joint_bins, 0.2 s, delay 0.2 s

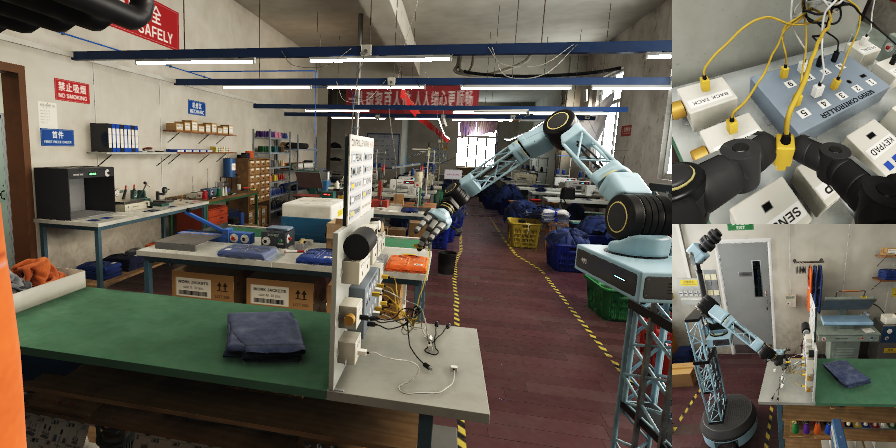R joints 85 55 45 95 17 47 -143, 617 -450 342, 55 49 -68, 2 80 60, 7, tips 0 -16 175, 30 95 176, 0 14 178, -30 94 177. Torso joints 712. Base. Camera 876 1412 702, 4 -99 -15, -100 -5 3

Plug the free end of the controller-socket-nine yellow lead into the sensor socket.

129 150 129 111 144 157 133 0 128 128 128 128 128 128 128 128 128 128 128 128 128 128 128 128
